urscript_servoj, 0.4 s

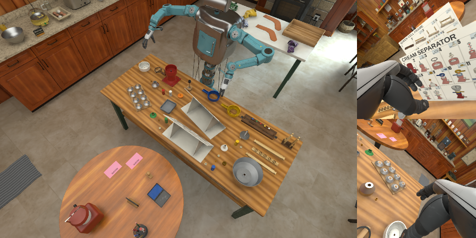R joints 40 74 -31 112 62 -69 32, 474 -398 338, 0 0 -100, 100 0 0, 96, tips 15 -12 123, 21 106 124, 4 106 125. L joints 33 89 -42 124 47 -66 73, 409 439 291, 0 0 -100, -89 -45 0, 31, tips 15 -23 124, 24 -69 125, 6 -69 125. Torso joints 426. Base. Camera 1389 941 1527, -37 -39 -84, -72 70 0
servoj([0.7004, 1.2864, -0.5427, 1.9496, 1.0792, -1.2071, 0.5503]) # right
rq_move(0) # right
set_thumb([0.015, -0.012, 0.123]) # right
set_index([0.021, 0.106, 0.124]) # right
set_middle([0.004, 0.106, 0.125]) # right
servoj([0.5696, 1.5545, -0.7325, 2.1676, 0.8177, -1.1439, 1.2734]) # left
rq_move(172) # left
set_thumb([0.015, -0.023, 0.124]) # left
set_index([0.024, -0.069, 0.125]) # left
set_middle([0.006, -0.069, 0.125]) # left
set_torso([0.426])
set_base([0.000, 0.000, 0.0000])

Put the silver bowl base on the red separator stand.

servoj([0.7048, 1.2846, -0.5428, 1.9504, 1.0777, -1.2135, 0.5514]) # right
servoj([0.5532, 1.7329, -0.8699, 1.9932, 0.8684, -0.9043, 1.3198]) # left
rq_move(186) # left
set_thumb([0.015, -0.025, 0.124]) # left
set_middle([0.006, -0.070, 0.125]) # left
set_torso([0.425])
